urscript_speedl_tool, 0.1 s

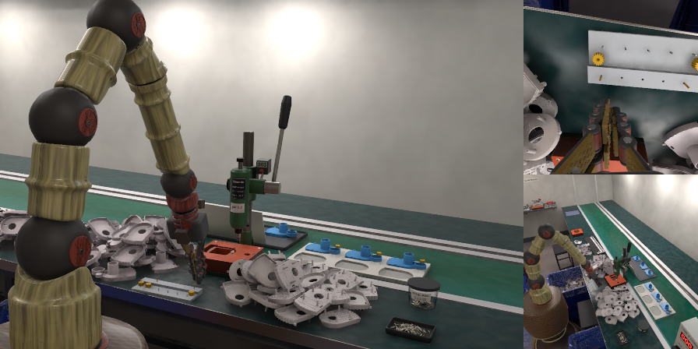R -147 563 1472, 14 94 30, -96 6 27, 1. Base. Camera 596, 1 20 98, 100 -3 0

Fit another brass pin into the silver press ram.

speedl(in_tool([-0.029, -0.013, -0.053, 0.13, -0.59, 0.04]), a=5)
rq_move(255)
set_base([0.000, 0.000, 0.00])
